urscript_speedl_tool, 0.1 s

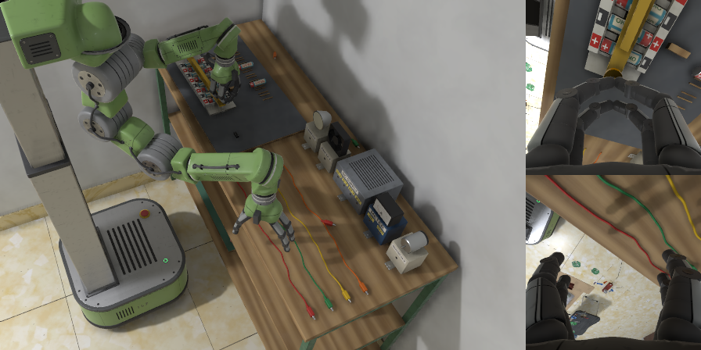R 71 1115 680, 6 99 -10, 92 -9 -38, 126, tips 18 -74 147, 18 74 147, -18 74 147, -18 -74 147. L -57 1127 1219, 0 100 0, 65 0 76, 0, tips 18 7 143, 18 -5 143, -18 -6 143, -18 6 143. Base. Camera 1206, 5 78 62, 100 -6 0

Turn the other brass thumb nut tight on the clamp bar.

speedl(in_tool([0.000, 0.000, 0.000, 0.00, 0.00, 0.00]), a=5) # right
rq_move(0) # right
set_thumb([0.000, 0.000, 0.000]) # right
set_index([0.000, 0.000, 0.000]) # right
set_middle([0.000, 0.000, 0.000]) # right
set_ring([0.000, 0.000, 0.000]) # right
speedl(in_tool([0.001, 0.040, 0.002, -0.01, -0.01, -2.09]), a=5) # left
rq_move(255) # left
set_thumb([0.000, 0.000, 0.000]) # left
set_index([0.000, 0.000, 0.000]) # left
set_middle([0.000, 0.000, 0.000]) # left
set_ring([0.000, 0.000, 0.000]) # left
set_base([0.000, 0.000, 0.00])
